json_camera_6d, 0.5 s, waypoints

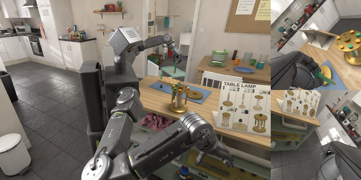R 257 245 510, 1 89 45, 99 -8 14, 81, tips 13 -10 103, 18 89 104, 3 90 105, -11 90 102, -24 88 86. L 326 -222 1199, 1 89 46, -79 -28 54, 12, tips 13 -28 105, 20 -52 105, 6 -52 105, -9 -35 47, -18 -35 43. Base. Camera 1476, -1 -89 -45
{"right": {"position": [0.257, 0.245, 0.510], "rotation": [-0.160, -0.447, 0.880, 0.987, -0.080, 0.139], "gripper": 0.081, "thumb": [0.013, -0.010, 0.103], "index": [0.018, 0.089, 0.104], "middle": [0.003, 0.090, 0.105], "ring": [-0.011, 0.090, 0.102], "little": [-0.024, 0.088, 0.086]}, "left": {"position": [0.326, -0.222, 1.199], "rotation": [-0.607, 0.373, -0.701, -0.794, -0.277, 0.541], "gripper": 0.012, "thumb": [0.013, -0.028, 0.105], "index": [0.020, -0.052, 0.105], "middle": [0.006, -0.052, 0.105], "ring": [-0.009, -0.035, 0.047], "little": [-0.018, -0.035, 0.043]}, "base": [0.000, 0.000, 0.000]}

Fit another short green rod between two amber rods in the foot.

{"right": {"position": [0.257, 0.245, 0.510], "rotation": [-0.160, -0.448, 0.880, 0.987, -0.081, 0.138], "gripper": 0.081, "thumb": [0.013, -0.010, 0.103], "index": [0.018, 0.089, 0.104], "middle": [0.003, 0.090, 0.105], "ring": [-0.011, 0.090, 0.102], "little": [-0.024, 0.088, 0.086]}, "left": {"position": [0.342, -0.144, 1.003], "rotation": [-0.902, 0.207, -0.379, -0.432, -0.410, 0.803], "gripper": 0.000, "thumb": [0.013, -0.037, 0.102], "index": [0.019, -0.049, 0.104], "middle": [0.005, -0.047, 0.104], "ring": [-0.009, -0.035, 0.047], "little": [-0.018, -0.035, 0.042]}, "base": [0.000, 0.000, 0.000]}
